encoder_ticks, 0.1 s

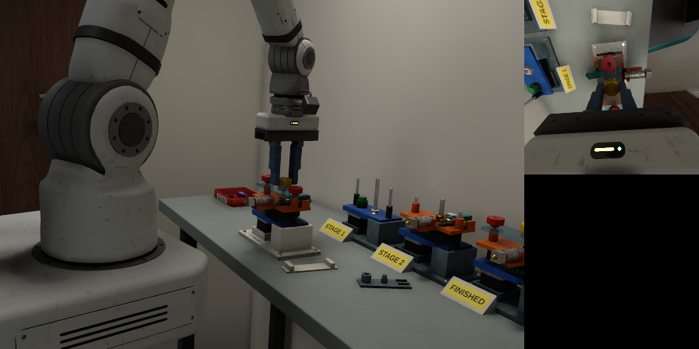R joints -14 19 123 0 38 117, 469 102 134, -1 0 -100, -98 21 1, 28. Torso joints 471. Base. Camera -233 -660 349, 63 75 -20, 77 -64 5
1888,2267,3448,2046,2484,3374,28,471,0,0,2048

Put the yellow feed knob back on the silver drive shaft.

1888,2263,3449,2047,2486,3373,0,471,0,0,2048
